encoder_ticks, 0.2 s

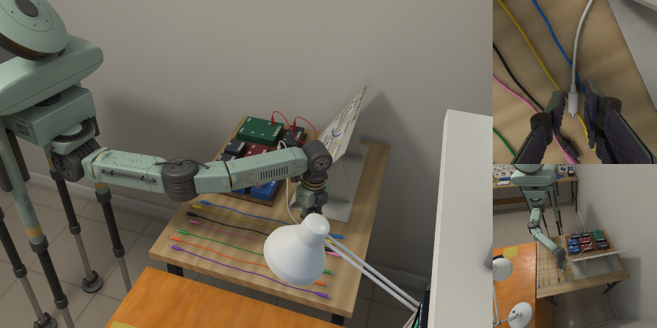R joints -2 97 -91 45 -84 94 -114, 847 292 47, -1 0 -100, 31 95 0, 21. Torso joints 580. Base. Camera 1243 -664 1059, -43 66 -61, 84 54 0
2020,3154,1010,2559,1097,3123,746,21,580,0,0,2048

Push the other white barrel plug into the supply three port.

2025,3152,1008,2571,1093,3115,753,21,580,0,0,2048
